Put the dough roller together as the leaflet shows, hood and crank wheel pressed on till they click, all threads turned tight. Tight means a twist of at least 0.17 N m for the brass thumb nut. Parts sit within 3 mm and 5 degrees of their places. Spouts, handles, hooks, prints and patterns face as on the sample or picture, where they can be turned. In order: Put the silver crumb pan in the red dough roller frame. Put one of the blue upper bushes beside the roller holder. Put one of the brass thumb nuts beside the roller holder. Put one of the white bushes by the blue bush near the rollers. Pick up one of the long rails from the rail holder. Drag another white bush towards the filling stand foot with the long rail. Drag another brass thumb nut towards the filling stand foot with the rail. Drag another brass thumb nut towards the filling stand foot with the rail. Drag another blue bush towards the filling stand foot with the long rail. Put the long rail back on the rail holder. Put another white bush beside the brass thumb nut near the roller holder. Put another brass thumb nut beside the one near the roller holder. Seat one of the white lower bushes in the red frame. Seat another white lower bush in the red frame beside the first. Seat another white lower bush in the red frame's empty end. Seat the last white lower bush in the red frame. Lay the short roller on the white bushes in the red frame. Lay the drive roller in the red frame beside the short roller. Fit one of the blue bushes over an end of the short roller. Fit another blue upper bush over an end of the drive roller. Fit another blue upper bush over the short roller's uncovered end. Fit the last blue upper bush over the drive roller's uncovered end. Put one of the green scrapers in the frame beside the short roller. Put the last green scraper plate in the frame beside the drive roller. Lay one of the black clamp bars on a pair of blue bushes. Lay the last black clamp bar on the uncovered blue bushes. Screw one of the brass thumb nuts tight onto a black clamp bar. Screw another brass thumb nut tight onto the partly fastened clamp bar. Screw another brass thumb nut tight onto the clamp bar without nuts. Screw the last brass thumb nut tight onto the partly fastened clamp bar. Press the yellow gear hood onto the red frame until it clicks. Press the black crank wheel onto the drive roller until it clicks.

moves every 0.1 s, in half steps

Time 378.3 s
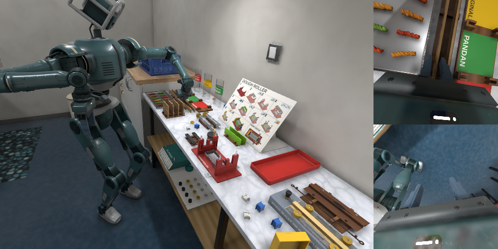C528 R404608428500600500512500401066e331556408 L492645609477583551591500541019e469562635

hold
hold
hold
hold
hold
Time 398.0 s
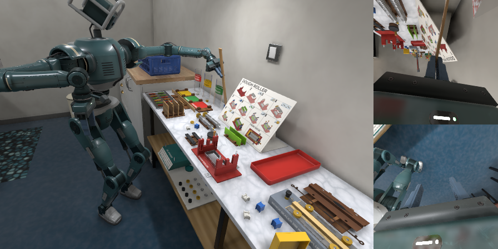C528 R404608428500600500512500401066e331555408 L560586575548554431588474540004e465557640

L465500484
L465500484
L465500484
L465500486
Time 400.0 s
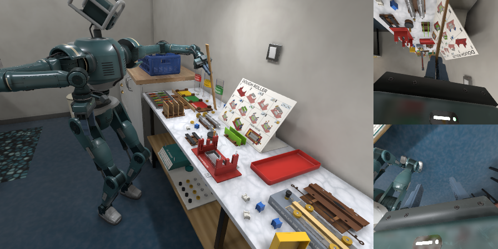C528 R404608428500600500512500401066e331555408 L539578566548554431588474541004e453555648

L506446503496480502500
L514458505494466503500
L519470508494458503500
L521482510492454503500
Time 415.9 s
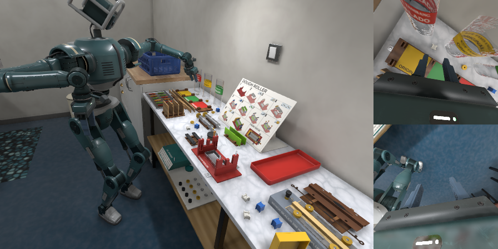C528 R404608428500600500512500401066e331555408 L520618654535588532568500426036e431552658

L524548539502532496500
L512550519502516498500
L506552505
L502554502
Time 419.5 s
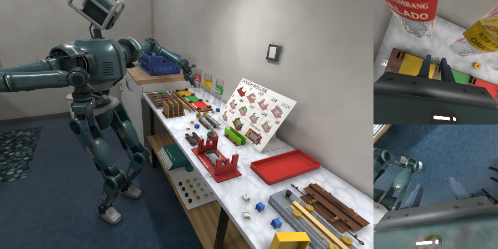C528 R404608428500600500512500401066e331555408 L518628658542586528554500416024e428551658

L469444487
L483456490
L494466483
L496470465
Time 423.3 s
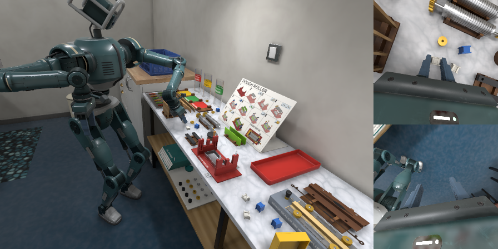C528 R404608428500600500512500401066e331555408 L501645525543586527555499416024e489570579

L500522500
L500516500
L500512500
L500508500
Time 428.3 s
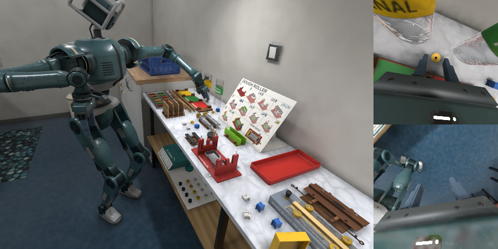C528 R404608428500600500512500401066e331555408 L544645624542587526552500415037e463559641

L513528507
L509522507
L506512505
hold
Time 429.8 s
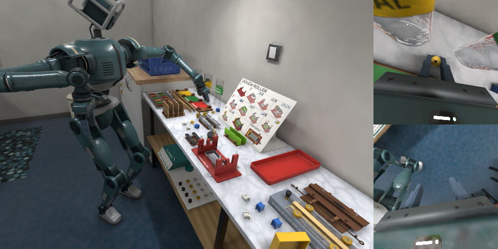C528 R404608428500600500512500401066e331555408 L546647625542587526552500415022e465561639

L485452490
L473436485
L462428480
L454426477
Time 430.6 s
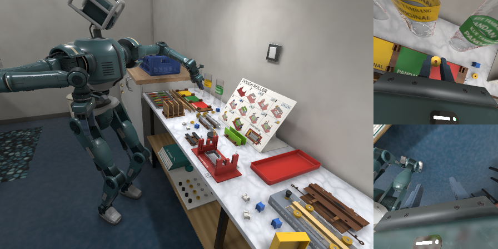C528 R403608428500600500512500401066e331555408 L532620618543587526552500415022e452556650

L490466481500496500500
L486472462500492500500
L479480429500486500500
L470488402500482502500
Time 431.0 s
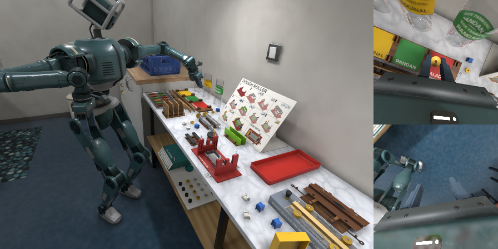C528 R403608428500600500512500401066e331555408 L528615607541587529558500419022e454556648

Re500502500 L464496382500478502500e576488442
L459500373498476502500
L457500369498474502500
L455502369500474502500
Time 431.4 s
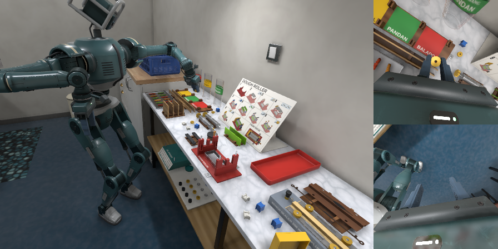C528 R404608428500600500512500401066e331556408 L519615581534587535572500430022e471554633

L459500369500474500500
L459502371500474500500e567498380
L460512379500476500500
L463526392500478500500e540506384
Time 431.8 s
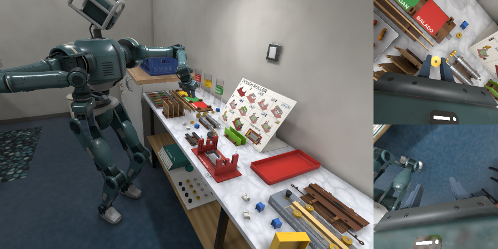C528 R404608428500600500512500401066e331556408 L511616555527587542583501444022e486554608

L472554419500484500500e526510406
L485576448500490498500e513524433
L492588477e504542462
L497586492498498500500e500542482
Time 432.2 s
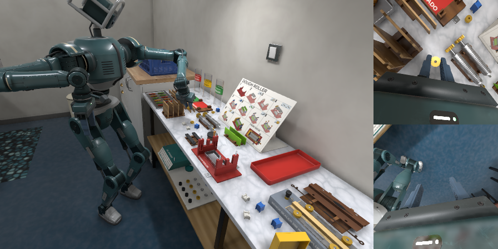C528 R404608428500600500512500401066e331555408 L508632545525586544587500450022e490559592

L500568500e499532490
L502542500
L502516500
L500506500
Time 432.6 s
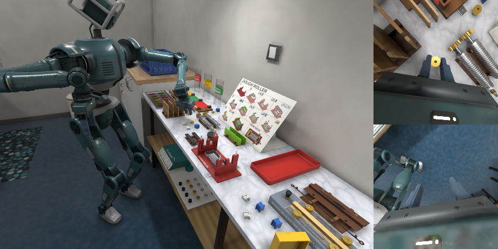C528 R404608428500600500512500401066e331555408 L508640545525587543587500450022e489564591

hold
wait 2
L500508502500502500500
L500516500
L500526500500502498500
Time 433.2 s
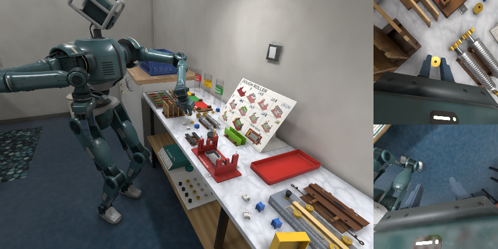C528 R404608428500600500512500401066e331555408 L508642545525587543586500449022e489565591

L502532498500502498500
L500528500
L500520500
L500514500
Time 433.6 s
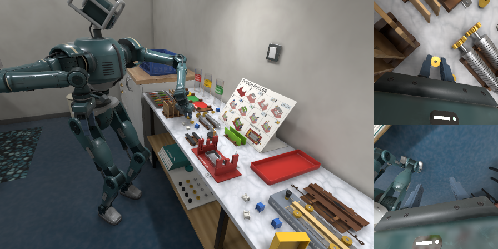C528 R404608428500600500512500401066e331555408 L508647545526586543586499449022e489568589

L500510500
L500508500
hold
hold
L500508500500502500514
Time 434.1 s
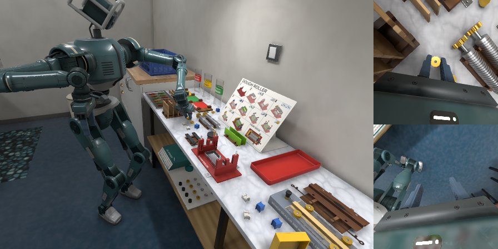C528 R403608428500600500512500401066e331555408 L508648545527586544586499449022e489568589

hold
hold
hold
L496496500
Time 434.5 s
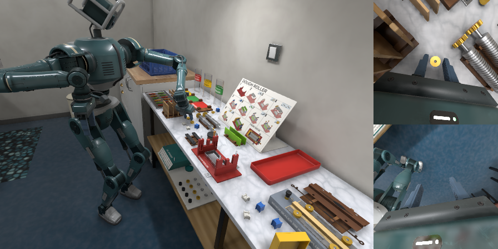C528 R404608428500600500512500401066e331555408 L508649545527586543585499448036e489569589

L493486493
L491462485
L486438476
L488412479
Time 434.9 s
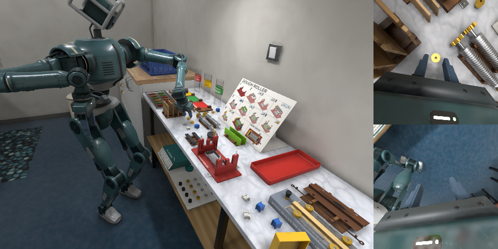C528 R404608428500600500512500401066e331555408 L506641542527586543585499448036e489566588

L493392489
L491390511496498502500
Re500502500 L481408530491500505500e494448558
L473436545489500509500e487448569
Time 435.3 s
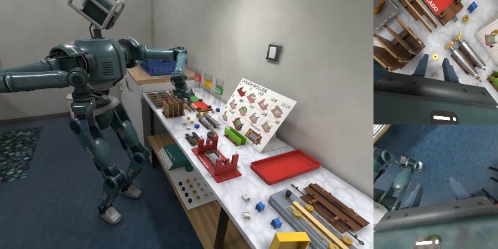C528 R404608428500600500512500401066e331556408 L503620544526588540586499448036e489555595

Re500498500 L466466553487500511500e480462578
L466486553487500509500e478484578
L469496549487500509500
L466500553485498510500
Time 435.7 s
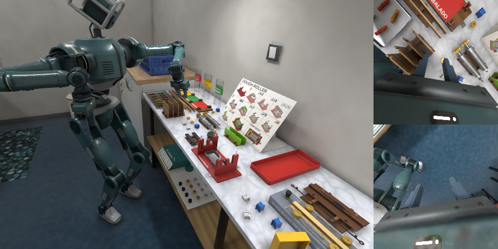C528 R404608428500600500512500401066e331554408 L497615554520593531585499448036e485550611

L457496570481498512500
L445488589476500516500
L435482604472500517500
L435478602472500517500
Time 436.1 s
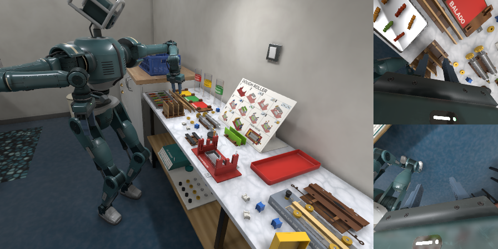C528 R404608428500600500512500401066e331555408 L485613572510598515586499448036e468552637

L443478589476500516500
L457482566483500512500
L473488545489500509500
L485492525
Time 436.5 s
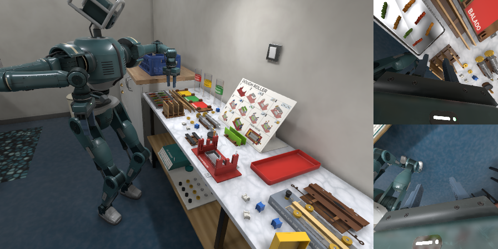C528 R403608428500600500512500401066e331555408 L476609586501600500586499448036e443555654

L495498510
L500500502
hold
hold
B501499500
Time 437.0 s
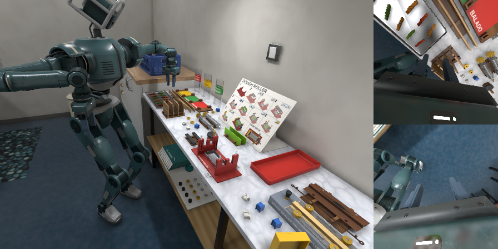C528 R404608428500600500512500401066e331555408 L475609587500600500586500448036e441556654

B503497502
B506493504
B509489506
B513485508
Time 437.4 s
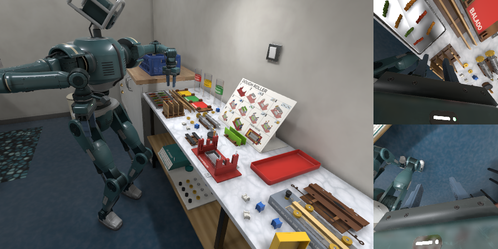C528 R406608424500600500513500401066e333555405 L476609584500600500586500449036e441556652

B516482510
B519478512
B521475513
B524472515
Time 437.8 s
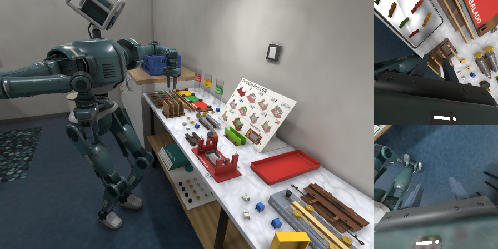C528 R414608413500600500517500401066e341555392 L477609576500600500588500453036e441556643

B526470516
B529467518
B530465519
B531464519
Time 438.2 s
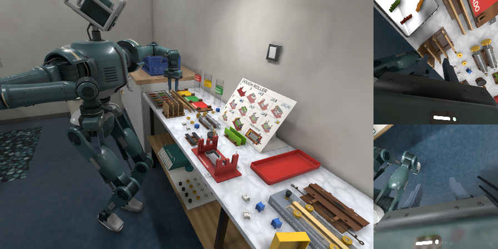C528 R426608397500600500522500402066e354555373 L481609563500600500590500457036e441556629

B533463520
B534462521
B535461522
B534460521
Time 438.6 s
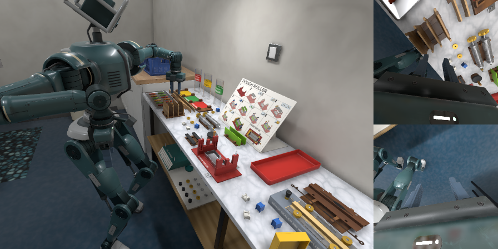C528 R441608380500600500528500404066e370555352 L486609549500600500593500463036e441556612

B534460521
B534462521
B534463521
B532464520
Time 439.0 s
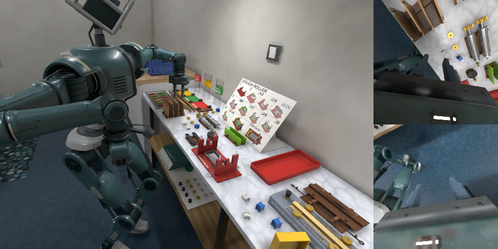C528 R457608363500600500534500406066e388555331 L491609535500600501595500469036e443556595

B530465519
B529467518
B527469517
B525471515
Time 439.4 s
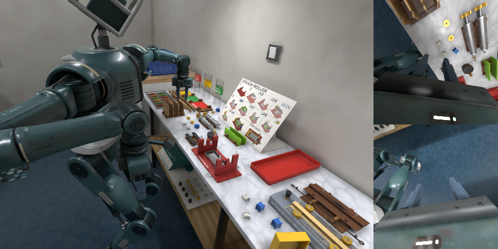C528 R471608350500600500539500408066e405555314 L497609523500600501597500474036e446556580

B522474514
B519478512
B516481510
B513484508
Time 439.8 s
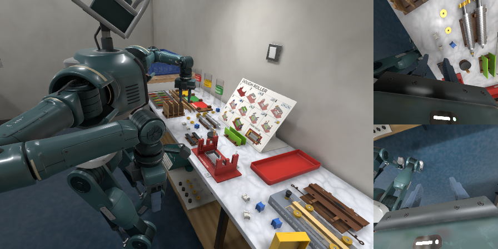C528 R481608342500600500542500409066e417555302 L500609516500600501597500477036e448556570

B510488506
B507492505
B504496503
hold
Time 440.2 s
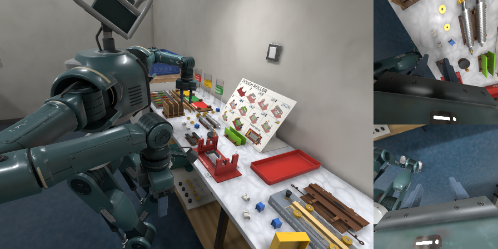C528 R484608340500600500543500410066e422555298 L502609514500600501598500478036e448555567

hold
E498501
E484508
E462518
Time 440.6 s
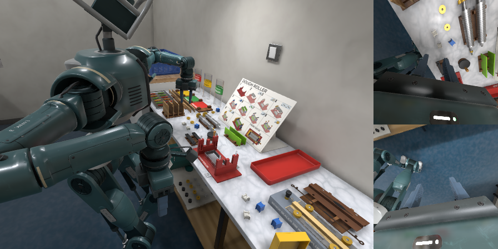C528 R484608340500600500543500410066e422555298 L501609514500600501598500478036e448555567

E447526
E451524
hold
hold
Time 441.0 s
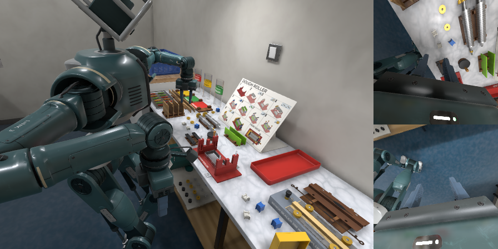C528 R484608340500600500543500410066e422555298 L501609514500600501598500478036e448556567

hold
hold
hold
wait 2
R511502506500494500500
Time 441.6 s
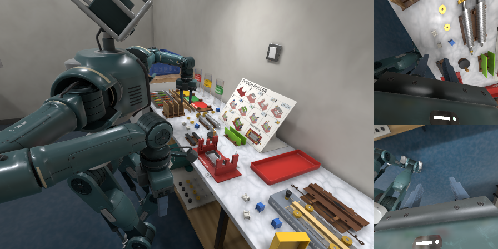C528 R484608340500600500543500410066e422555298 L501609514500600501598500478036e448556567

R527506516500484500500
R551512529500468500500
R576516540500454500500
R598520552500442500500
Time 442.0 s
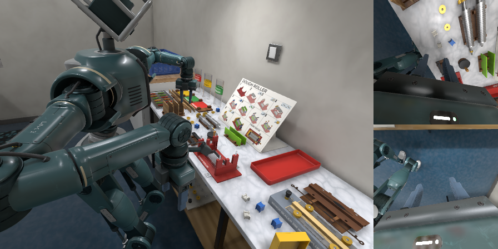C528 R497611346500600500565500424066e436554298 L501609514500600501598500478036e448556567

R614522564500432498467
R621522567500428498500e647502540
R623518568500426498500
R623514568500426498500
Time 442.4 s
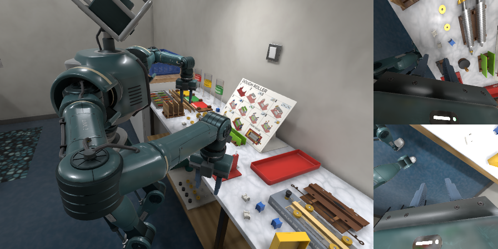C528 R522615361499600500594501467042e467555305 L502609514500600501598500478036e448555567

R621512567500426498500
R623508566501426496500
R621504565501428496500
R614512562499432496500
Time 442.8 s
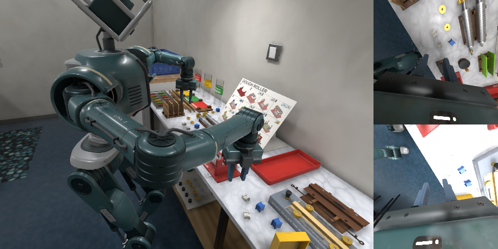C528 R547617375499600500598501519033e489557322 L501609514500600501598500478036e448555567

R601524553498440498500
R570540535500458498500
R541552519500476498500
R517554506500490498500
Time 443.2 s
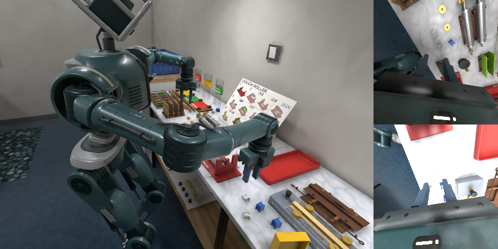C528 R560626382499600500589501545033e500561337 L501609514500600501598500478036e448555567

R506552499
R500560498
R500570498
R500560500
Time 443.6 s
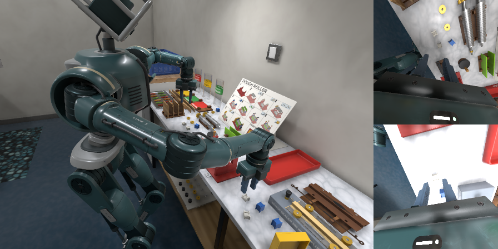C528 R560639381499600500589501545033e500567339 L501609514500600501598500478036e448555567

R500540500
R500520500
hold
hold
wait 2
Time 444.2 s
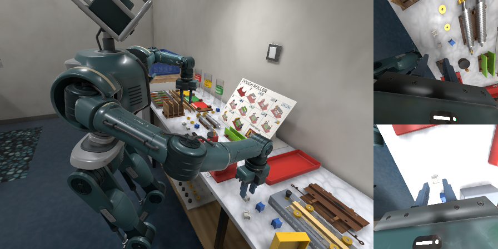C528 R560643382500600500589500545033e500570340 L501609514500600501598500478036e448555567

R500506500
R500512500
R500522500
R500526498
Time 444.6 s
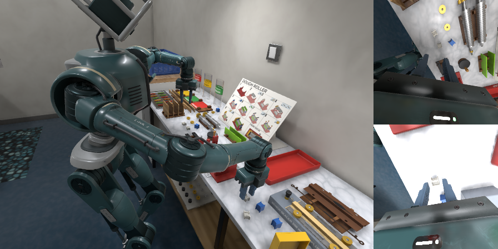C528 R560646382500600500589500545033e500571341 L501609514500600501598500478036e448555567

R500524498
R500518500
hold
hold
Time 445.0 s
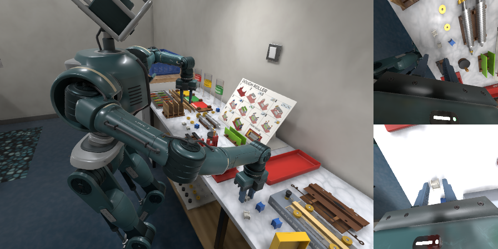C528 R560650381500600500589500545033e500573342 L501609514500600501598500478036e448555567

R500500500
R500500500500500498467
hold
hold
hold
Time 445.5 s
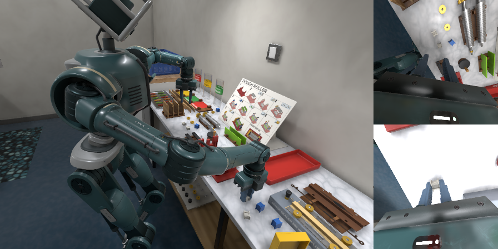C528 R560649381500600500589500545019e500573341 L501609514500600501598500478036e448555567

hold
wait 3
R500488500
R500474500
R500460500
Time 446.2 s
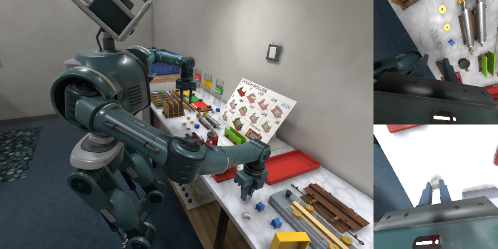C528 R560647381500600500589500545018e500572341 L502609514500600501598500478036e448555567

R500448500
R500430500e501458486
R500414502500498502500
R496400507500490502500
